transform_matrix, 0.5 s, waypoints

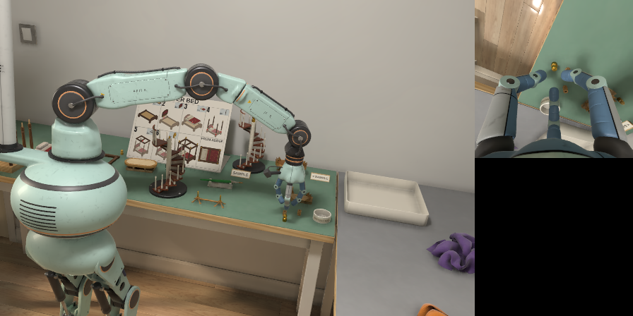R 204 -644 74, 0 1 -100, 100 4 0, 29, tips 0 -22 147, 19 11 146, -19 11 147. Base. Camera -1159 -766 795, 90 20 -39, 26 -96 8
matrix: -0.037 0.999 -0.002 0.204 0.999 0.037 0.009 -0.644 0.009 -0.002 -1.000 0.074; gripper: 0.029; thumb: 0.000 -0.022 0.147; index: 0.019 0.011 0.146; middle: -0.019 0.011 0.147
base: 0.000 0.000 0.000

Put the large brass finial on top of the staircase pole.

matrix: -0.040 0.999 0.003 0.204 0.999 0.040 0.003 -0.644 0.003 0.003 -1.000 0.021; thumb: 0.000 -0.023 0.147; index: 0.019 0.011 0.147; middle: -0.019 0.012 0.147
